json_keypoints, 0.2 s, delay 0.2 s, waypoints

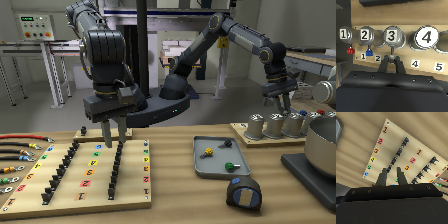R 505 -450 961, 0 0 -100, 0 -100 0, 27. L 680 155 928, 37 7 -93, -55 -79 -28, 20. Camera 914 -628 1231, -69 59 -41, 65 76 1
{"right": {"points": [504.8, -449.5, 1081.1, 504.6, -425.9, 961.1, 504.8, -473.2, 961.2]}, "left": {"points": [635.4, 146.5, 1039.6, 668.8, 138.7, 922.9, 690.8, 170.6, 934.0]}}

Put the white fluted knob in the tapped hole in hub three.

{"right": {"points": [504.7, -448.6, 1081.9, 504.7, -425.6, 961.8, 504.7, -472.9, 962.0]}, "left": {"points": [635.7, 147.5, 1039.9, 667.6, 136.6, 922.6, 692.6, 172.3, 934.8]}}
